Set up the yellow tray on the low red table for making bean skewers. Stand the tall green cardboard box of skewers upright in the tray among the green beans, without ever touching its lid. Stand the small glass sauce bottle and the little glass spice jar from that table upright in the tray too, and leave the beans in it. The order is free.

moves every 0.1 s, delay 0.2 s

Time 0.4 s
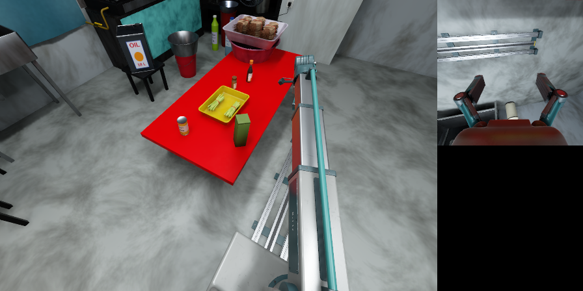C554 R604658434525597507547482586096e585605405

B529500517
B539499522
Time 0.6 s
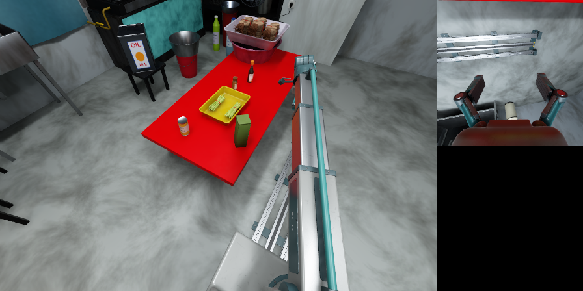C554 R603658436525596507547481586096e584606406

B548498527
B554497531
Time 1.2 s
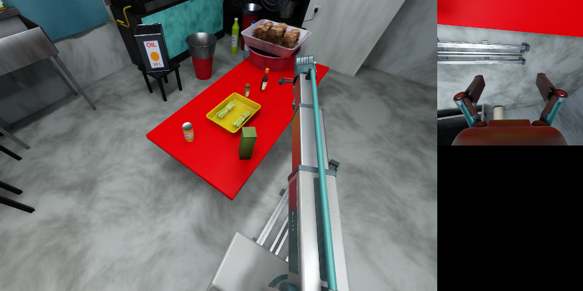C555 R601660436525596507545481587096e583608404

B568487539
B566486538
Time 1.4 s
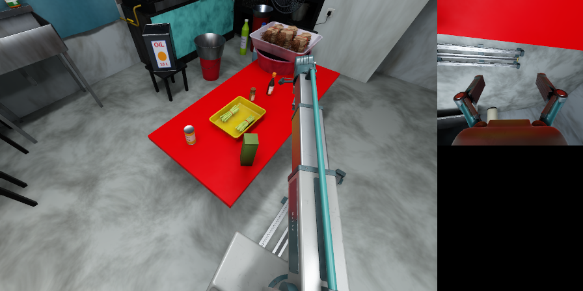C554 R602661439525596507546482587096e583609407

B562485537
B557484534
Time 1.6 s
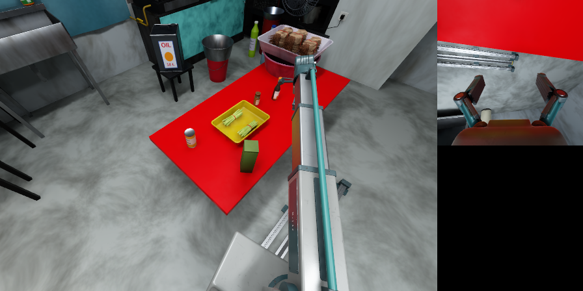C554 R599656439525596507545482587096e581603406

B551484531
B544485527
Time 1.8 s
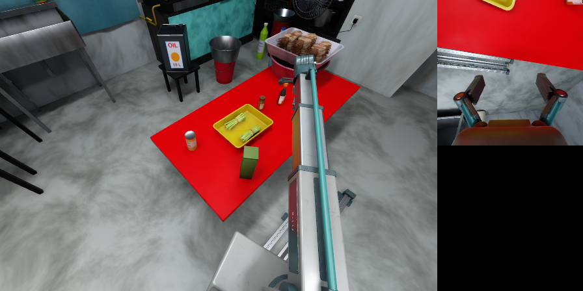C554 R605659438525596507546482587096e586607407

B536487523
B527490517
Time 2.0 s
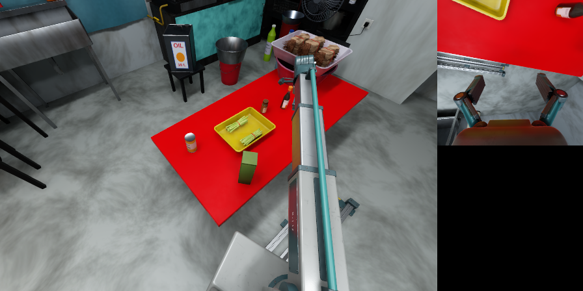C554 R606658437525596507546482587096e587606407

B518493512
B509496506
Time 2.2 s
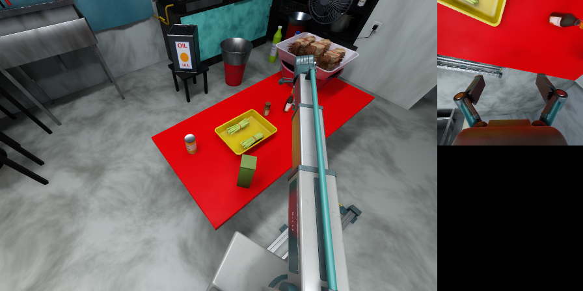C554 R603658435525597507546482587096e584606405

hold
hold
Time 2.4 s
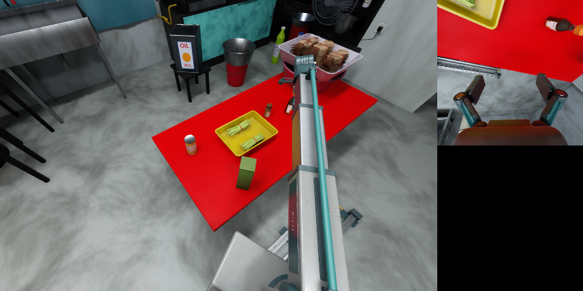C554 R607656439525597507547482586096e588603410

hold
hold
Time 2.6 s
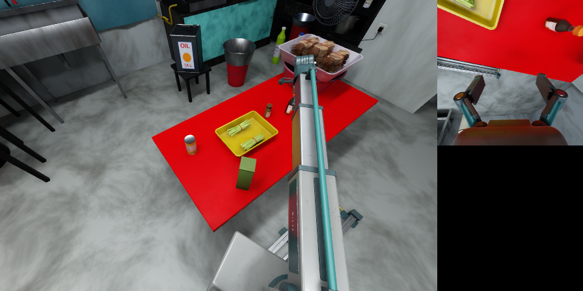C553 R607656438525597507547482586096e588603410

R500501501500500500480
R498505506503502501500
R496511513506505502500
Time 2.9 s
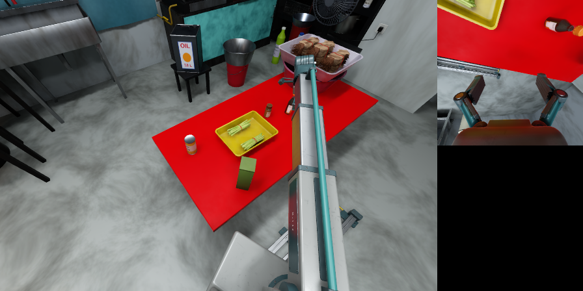C553 R608656438525597507547482586096e588603410

R494517521510508504500
R493520526513511505500
